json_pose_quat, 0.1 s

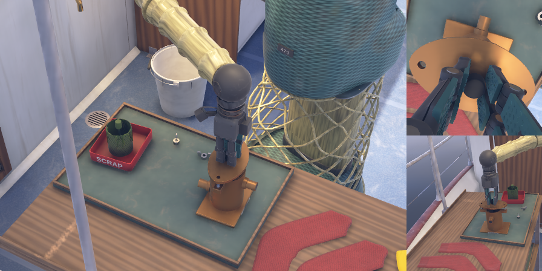R 722 202 1035, 0 1 -100, -96 -29 0, 21. Camera 1635 905 2259, -53 -46 -71, -66 75 1
{"arm": {"position": [0.722, 0.202, 1.035], "rotation": [0.002, -0.804, 0.595, 0.003], "gripper": 0.021}}

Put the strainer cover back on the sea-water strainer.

{"arm": {"position": [0.721, 0.202, 1.020], "rotation": [0.004, -0.804, 0.594, 0.003], "gripper": 0.000}}
